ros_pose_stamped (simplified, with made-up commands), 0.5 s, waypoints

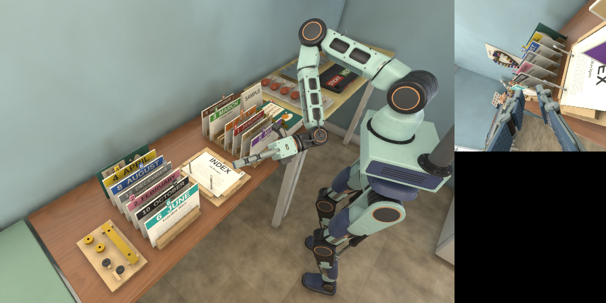R 472 275 122, 76 64 -14, 33 -55 -76, 24. Base. Camera 317 851 744, 24 -68 -69, -94 -35 2
pose: {position: {x: 0.4722, y: 0.2749, z: 0.1224}, orientation: {x: -0.751, y: 0.068, z: -0.462, w: 0.467}}
gripper: {position: 0.0240}
base: {forward: 0.0000, left: 0.0000, turn_left: 0.000}

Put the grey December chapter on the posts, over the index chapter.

pose: {position: {x: 0.5431, y: 0.3104, z: 0.1738}, orientation: {x: -0.787, y: -0.181, z: -0.438, w: 0.396}}
base: {forward: -0.0001, left: 0.0000, turn_left: 0.000}
